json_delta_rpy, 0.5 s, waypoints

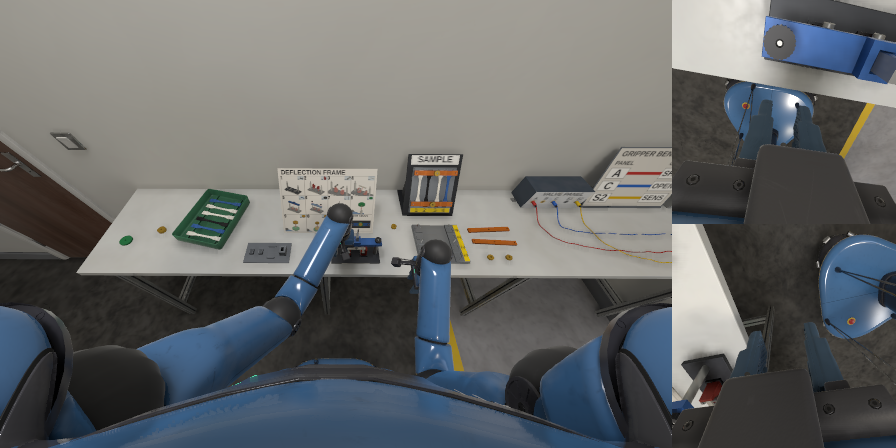R 400 -272 132, 0 0 -100, -100 4 0, 40. L 521 -15 140, 0 -1 -100, 0 -100 1, 24. Base. Head 0 54. Camera 103 -2 897, 59 0 -81, 0 -100 0

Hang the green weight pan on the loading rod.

{"right": {"position": {"x": 0.4, "y": 1.3, "z": 0.2}, "rotation": {"roll": -0.1, "pitch": 0.0, "yaw": 0.0}}, "left": {"position": {"x": 0.4, "y": 1.2, "z": -0.2}, "rotation": {"roll": -0.1, "pitch": 0.0, "yaw": 0.0}}, "base": {"forward": 19.4, "left": 86.3, "turn_left": -0.1}}
